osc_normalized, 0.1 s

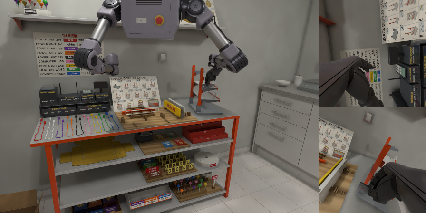R 401 -354 266, -5 21 -98, 97 26 1, 0, tips 15 41 123, 21 54 125, 5 53 124, -12 43 56, -28 40 51. L 235 436 354, 6 86 -51, -98 -6 -21, 96, tips 15 12 123, 26 -105 124, 5 -106 125, -16 -106 122, -40 -102 103. Base. Camera -1168 -204 555, 95 12 -29, 14 -99 2

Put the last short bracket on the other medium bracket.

[0.089, -0.037, 0.089, -0.012, -0.010, 0.008, 1.00, 0.000, 0.000, 0.000, 0.000, 0.000, 0.000, 0.000, 0.000, 0.000, 0.000, 0.000, 0.000, 0.000, 0.000, 0.000, 0.000, 0.000, 0.000, 0.000, 0.000, 0.000, -1.00, 0.000, 0.000, 0.000, 0.000, 0.000, 0.000, 0.000, 0.000, 0.000, 0.000, 0.000, 0.000, 0.000, 0.000, 0.000, 0.000, 0.000, 0.000]
